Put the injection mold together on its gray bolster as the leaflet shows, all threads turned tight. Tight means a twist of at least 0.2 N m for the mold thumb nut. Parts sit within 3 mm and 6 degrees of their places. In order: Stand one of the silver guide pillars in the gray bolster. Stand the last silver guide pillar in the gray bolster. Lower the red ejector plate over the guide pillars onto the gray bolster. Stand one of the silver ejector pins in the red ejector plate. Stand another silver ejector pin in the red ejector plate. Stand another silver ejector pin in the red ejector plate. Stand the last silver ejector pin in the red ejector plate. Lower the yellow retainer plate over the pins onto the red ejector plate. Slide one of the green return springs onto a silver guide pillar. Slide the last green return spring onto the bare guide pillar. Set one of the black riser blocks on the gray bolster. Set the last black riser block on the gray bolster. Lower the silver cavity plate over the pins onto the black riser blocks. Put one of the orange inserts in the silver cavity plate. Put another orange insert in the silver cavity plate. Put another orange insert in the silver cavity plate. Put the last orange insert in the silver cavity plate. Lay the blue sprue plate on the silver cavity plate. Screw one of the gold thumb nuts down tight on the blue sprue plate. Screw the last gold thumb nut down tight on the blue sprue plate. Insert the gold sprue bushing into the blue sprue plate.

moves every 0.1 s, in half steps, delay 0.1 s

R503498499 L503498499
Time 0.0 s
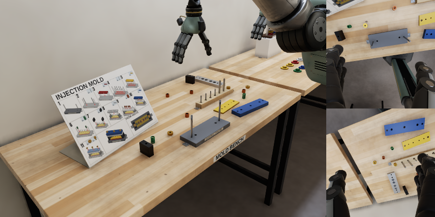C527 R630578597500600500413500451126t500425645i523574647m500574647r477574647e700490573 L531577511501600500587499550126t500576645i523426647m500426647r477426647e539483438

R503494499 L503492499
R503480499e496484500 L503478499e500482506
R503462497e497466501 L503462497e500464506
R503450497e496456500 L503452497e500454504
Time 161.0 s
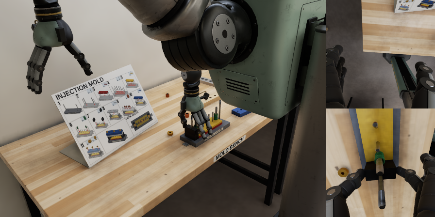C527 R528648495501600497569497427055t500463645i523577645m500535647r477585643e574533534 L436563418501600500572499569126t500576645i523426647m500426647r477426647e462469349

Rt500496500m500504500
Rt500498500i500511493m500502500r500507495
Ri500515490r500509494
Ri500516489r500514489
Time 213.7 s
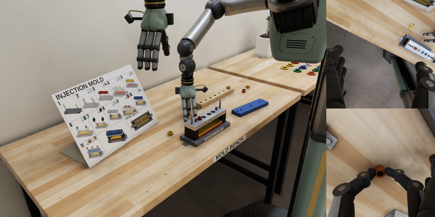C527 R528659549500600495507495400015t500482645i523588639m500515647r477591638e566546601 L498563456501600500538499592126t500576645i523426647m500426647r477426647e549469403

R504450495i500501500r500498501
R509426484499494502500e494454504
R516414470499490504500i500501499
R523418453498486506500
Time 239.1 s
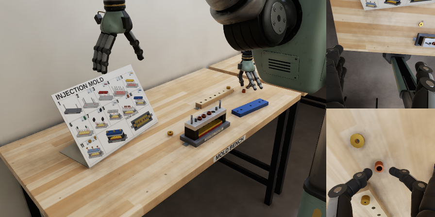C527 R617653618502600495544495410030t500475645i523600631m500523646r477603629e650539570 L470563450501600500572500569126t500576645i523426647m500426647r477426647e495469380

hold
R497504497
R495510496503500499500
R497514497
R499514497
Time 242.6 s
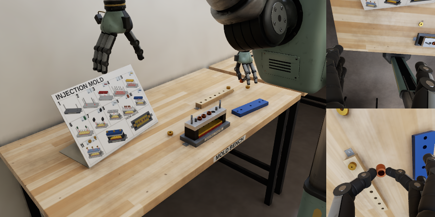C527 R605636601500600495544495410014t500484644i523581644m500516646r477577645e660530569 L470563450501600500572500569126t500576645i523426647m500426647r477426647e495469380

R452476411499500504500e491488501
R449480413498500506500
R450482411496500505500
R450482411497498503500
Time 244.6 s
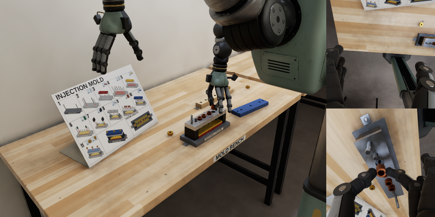C527 R554634520488599489545496411014t500484644i523578645m500516646r477577645e618536569 L470563450501600500572499569126t500576645i523426647m500426647r477426647e495469380

hold
hold
R503498499
hold
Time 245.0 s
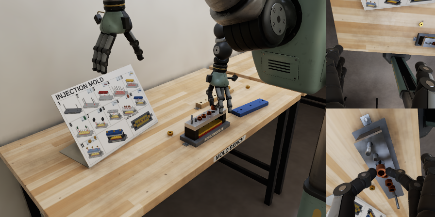C527 R555634520488599489545496411014t500484644i523578645m500516646r477577645e618537569 L470563450501600500572499569126t500576645i523426647m500426647r477426647e495469380

R504498500
hold
hold
hold
R502506501497500503500
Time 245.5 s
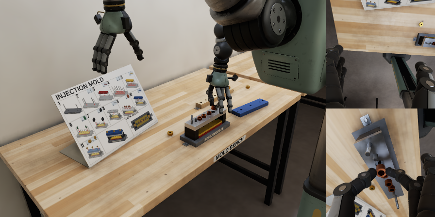C527 R555634520488599489545496411014t500484644i523578645m500516646r477577645e618536569 L470563450501600500572499569126t500576645i523426647m500426647r477426647e495469380

R503514503494500504500
R504512501
R503506499
R503506499
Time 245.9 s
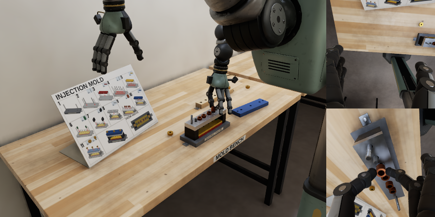C527 R555637520486598486545494411014t500484644i523578645m500516646r477577645e621538569 L470563450501600500572499569126t500576645i523426647m500426647r477426647e495469380

R503504499
R503502499
R504500500
R502500501503500493500
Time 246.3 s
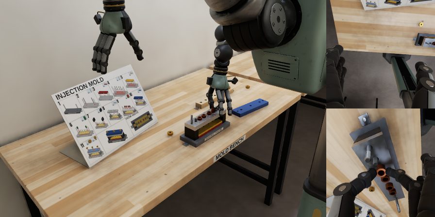C527 R555638520486598487545494411014t500484644i523578645m500516646r477577645e621539569 L470563450501600500572499569126t500576645i523426647m500426647r477426647e495469380

R499500497507500483500
R497500497510502480500
R497500497509502482500
R497500497506500490500
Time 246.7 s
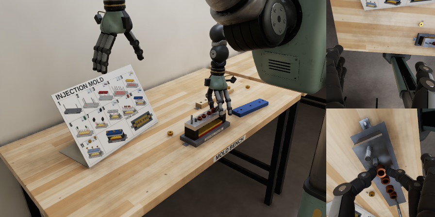C527 R555638520496599491544493410014t500484644i523578645m500516646r477577645e612538567 L470563450501600500572500569126t500576645i523426647m500426647r477426647e495469380

hold
hold
hold
hold
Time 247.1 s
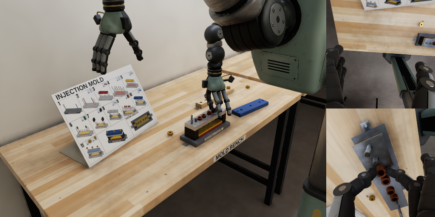C527 R554638520500600493543494410014t500484644i523578645m500516646r477577645e607538565 L470563450501600500572499569126t500576645i523426647m500426647r477426647e495469380

hold
hold
R502500501
hold
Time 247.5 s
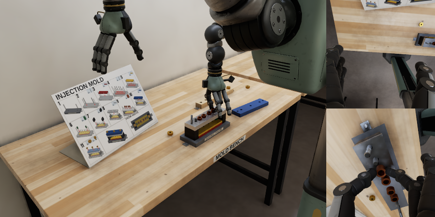C527 R554638520500600493543494410014t500484644i523578645m500516646r477577645e607538565 L470563450501600500572499569126t500576645i523426647m500426647r477426647e495469380

hold
hold
R503500499
R501500498
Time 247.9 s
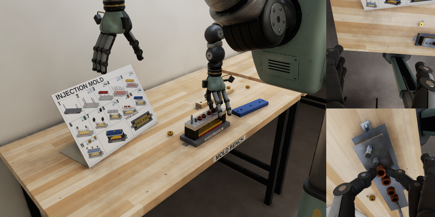C527 R554639520500600493543494410014t500484644i523578645m500516646r477577645e607538565 L470563450501600500572499569126t500576645i523426647m500426647r477426647e495469380

hold
hold
hold
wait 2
R504498500
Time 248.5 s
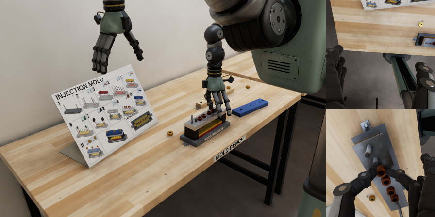C527 R554639520500600493543494410014t500484644i523578645m500516646r477577645e607538565 L470563450501600500572499569126t500576645i523426647m500426647r477426647e495469380

hold
hold
hold
Rt500504500i500499500m500492498
Rt500491504i500498500m500508503r500499501
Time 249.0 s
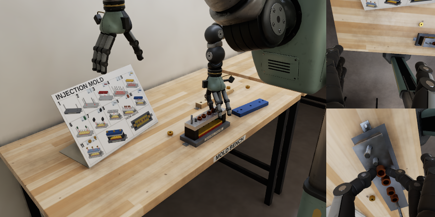C527 R554639520500600493543494410014t500484644i523578645m500516646r477577645e607538565 L470563450501600500572499569126t500576645i523426647m500426647r477426647e495469380

Rt500466507i500497501m500525506r500498502
Rt500453504i500497501m500552502r500497502
Rt500452500m500547498r500497501
Rt500463494m500531495
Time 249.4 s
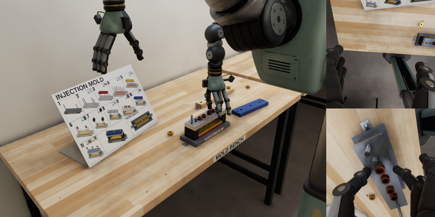C527 R554638520500600494543494410060t500463652i523575646m500541652r477576646e607537565 L470563450501600500572499569126t500576645i523426647m500426647r477426647e495469380

Rt500479493m500515495
Rt500487495
Rt500493497
R504486500t500500498i500496500m500497499r500496500
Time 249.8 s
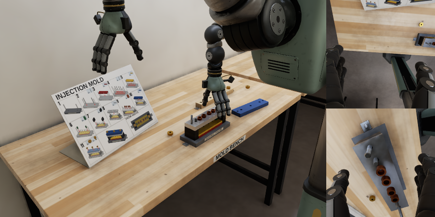C527 R554639520500600493543494410126t500428646i523574646m500573647r477574647e607538565 L470563450501600500572499569126t500576645i523426647m500426647r477426647e495469380

R507462503t500506499i500492500m500493500r500493500e505470504
R522450515500498500500t500509500i500490500m500490500r500490500
R548454537500496500500t500510500i500490500m500490500r500490500
R569468554502494501500t500509500i500490500m500490500r500490500
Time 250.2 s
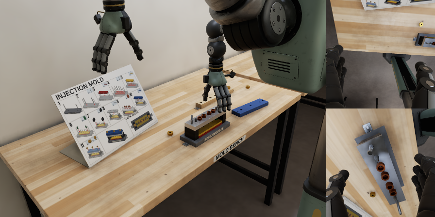C527 R556632521500600493544494410117t500431645i523566647m500566647r477567647e610533566 L470563450501600500572499569126t500576645i523426647m500426647r477426647e495469380

R581486561502494501500t500508500i500489500m500490500r500490500
R583502562503494499500t500506500i500489500m500489500r500489500
R580510563503494499500t500506500i500489500m500489500r500489500
R577514561503494499500t500507500i500489500m500488500r500489500
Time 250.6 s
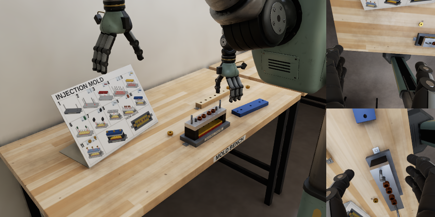C527 R572629534500600495548495412095t500441645i523553647m500553647r477554647e631530571 L470563450501600500572499569126t500576645i523426647m500426647r477426647e495469380

R577518559503494499500t500508499i500495500m500495500r500495500e593500499
R576520559502494501500t500509499i500495500m500495500r500495500e587502492
R577522559502494501500t500509500i500496500m500497500r500496500e587502488
R576528559503494499500t500499500i500499500m500499500r500499500
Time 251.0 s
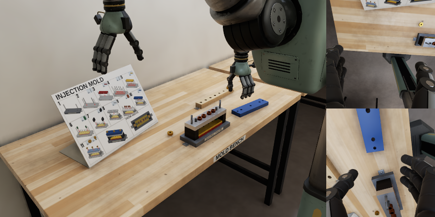C527 R589633547501600496552496415078t500449645i523544647m500544647r477545647e652530571 L470563450501600500572499569126t500576645i523426647m500426647r477426647e495469380

R574536558503496499500t500502500i500497500m500497500r500497500
R565546552502496501500t500500499i500499500m500499500r500499500
R559560546502496501500t500504500m500499500
R541560532502496501500t500505500r500499500
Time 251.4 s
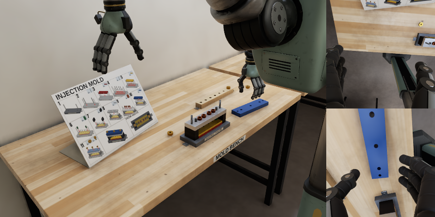C527 R606641560501600497555497417072t500452645i523541647m500541647r477542647e668532566 L470563450501600500572499569126t500576645i523426647m500426647r477426647e495469381

R520554515t500503500i500498500m500498500
R504538501t500505500i500497500m500497500r500496500
Rt500502500i500499500m500499500r500499500
Ri500501500m500501500
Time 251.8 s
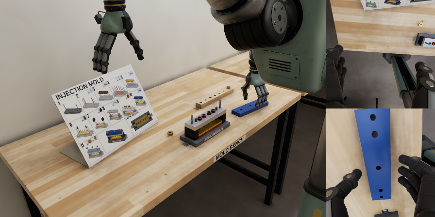C527 R611653564501600498557498418067t500456645i523540647m500540647r477541647e670537566 L470563450501600500572500569126t500576645i523426647m500426647r477426647e495469381

Rr500501500
R503498499r500501500
R501502498
R496508499501500498500
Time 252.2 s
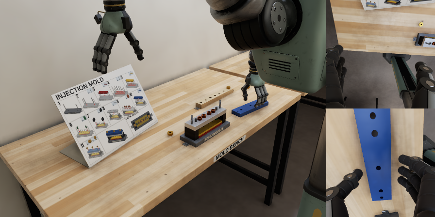C527 R611653564501600498557498418066t500457645i523541647m500541647r477540647e670537565 L470563450501600500572499569126t500576645i523426647m500426647r477426647e495469381

R496516499
R498522499
R501524498
R501520496
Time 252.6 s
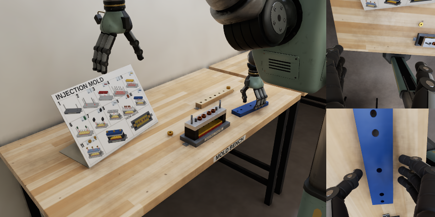C527 R611656564502600498557498418066t500457645i523541647m500541647r477540647e668538566 L470563450501600500572499569126t500576645i523426647m500426647r477426647e495469381

R501512498
R501506498
R501500498
hold
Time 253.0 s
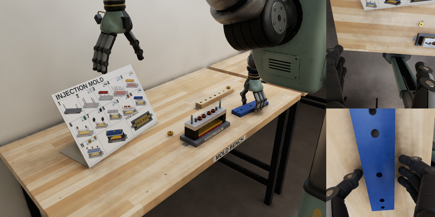C527 R611660564502600498557498418066t500457645i523541647m500541647r477540647e666540567 L470563450501600500572500569126t500576645i523426647m500426647r477426647e495469381

Rt500504500i500496500m500496500r500497500
Rt500505500i500495500m500495500r500495500
Rt500505500i500495500m500495500
Rt500505500i500495500m500495500r500495500
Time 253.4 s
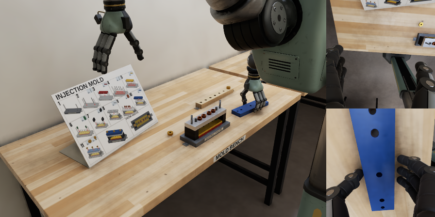C527 R611660564502600498557498418060t500460645i523537647m500537647r477537647e666540567 L470563450501600500572499569126t500576645i523426647m500426647r477426647e495469381

Rt500501500i500495500m500495500r500495500
Rt500499500i500495500m500495500r500495500
Rt500499500i500495500m500495500r500495500
Ri500499500m500499500r500499500
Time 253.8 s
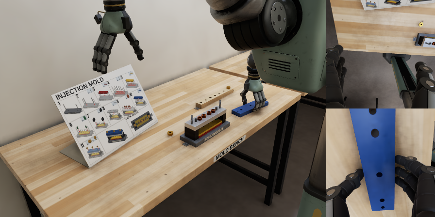C527 R611660564502600498557498418054t500460645i523532647m500532647r477532647e666540567 L470563450501600500572499569126t500576645i523426647m500426647r477426647e495469381

Rt500511498i500497499m500497499r500496499
Rt500521496i500492498m500492498r500492498
Rt500527493i500488497m500488497r500488497
Ri500487497m500487497r500487497
Rt500526493i500486497m500486497r500486497
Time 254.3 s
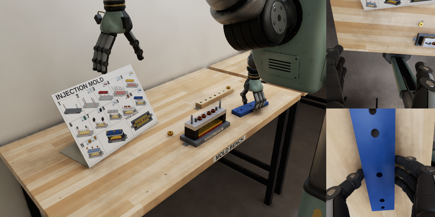C527 R610660564502600498557498418051t500463645i523531646m500531646r477531647e666540567 L470563450501600500572499569126t500576645i523426647m500426647r477426647e495469381

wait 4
R500498496
hold
hold
hold
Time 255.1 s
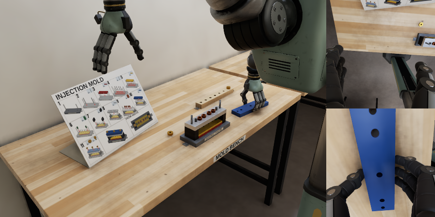C527 R610660564502600498557498418050t500463644i523531646m500531646r477531647e666540567 L470563450501600500572500569126t500576645i523426647m500426647r477426647e495469381

R501470498e504480501
R497440497e513472499
R489414491e519470497
R481398484e509464499
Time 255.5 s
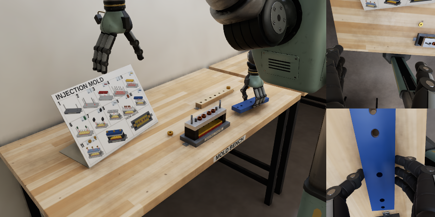C527 R610652564501600498557498418050t500463644i523531646m500531646r477531647e668537566 L470563450501600500572500569126t500576645i523426647m500426647r477426647e495469381

R467396476502498501500
R454408469500496500500
R440422461501496498500
R430434454501496498500
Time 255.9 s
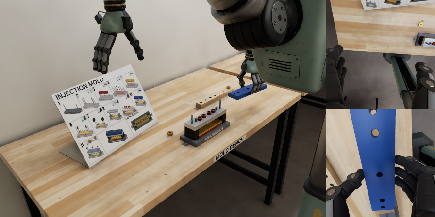C527 R601632558501600498558498419050t500463644i523531646m500531646r477531647e667530567 L470563450501600500572500569126t500576645i523426647m500426647r477426647e495469381

R425448450500496500500e413472517
R423456445500494500500e398458513
R419464444500494500500e392462506
R416470442499494502500e392470500
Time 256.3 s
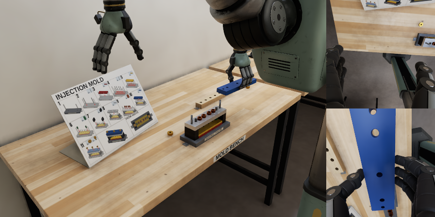C527 R584621548502600499561498421050t500463644i523531646m500531646r477531647e649523571 L470562450501600500572500569126t500576645i523426647m500426647r477426647e495469381

R417474443500494500500e390464490
R417474445e387460480
R419478444500496500500e396478475
R415476444499494502500e404488472
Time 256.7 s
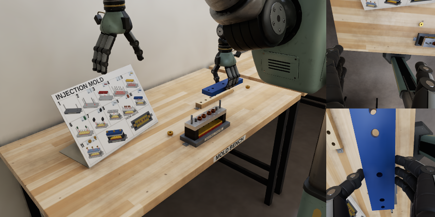C527 R565617536502600499564498423050t500463644i523531646m500531646r477531647e625515569 L470563450501600500572500569126t500576645i523426647m500426647r477426647e495469380

R417484443499494502500e404496466
R417494443499494502500e403488457
R424514448e407490452
R436532457499496502500e424510459
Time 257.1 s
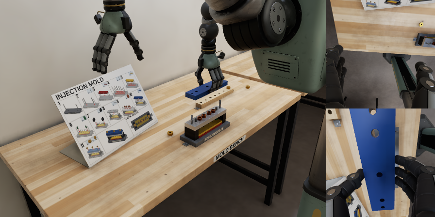C527 R546616524502600499567498426050t500463644i523531646m500531646r477531647e603513562 L470563450501600500572500569126t500576645i523426647m500426647r477426647e495469380

R463542474e450528473
R490542492e477528488
R504524501e493520497
hold
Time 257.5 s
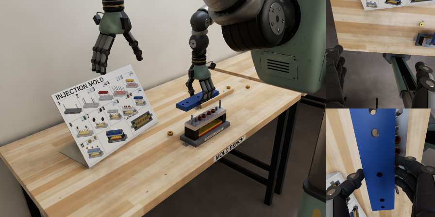C527 R538625519502600499568498427050t500463644i523531646m500531646r477531647e591517556 L470563450501600500572499569126t500576645i523426647m500426647r477426647e495469380

R504494500
hold
R503496497
R513496490
